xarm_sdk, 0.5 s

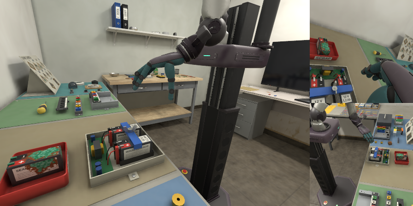R 406 131 195, 22 -4 -97, 79 -58 20, 96, tips 15 -12 123, 21 104 125, 4 106 126, -12 106 122, -28 104 102. Base. Camera 595 512 298, -44 -84 -31, -89 45 4
arm.set_servo_cartesian([406.2, 130.7, 195.2, 168.2, -5.3, 54.9])
arm.set_gripper_position(850)
arm.move_thumb(15.3, -11.8, 122.8)
arm.move_index(21.2, 104.0, 124.8)
arm.move_middle(4.1, 106.2, 125.7)
arm.move_ring(-12.4, 106.4, 121.7)
arm.move_little(-28.2, 104.4, 102.2)
base.move(0.0, 0.0, 0.0)

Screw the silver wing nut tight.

finish()
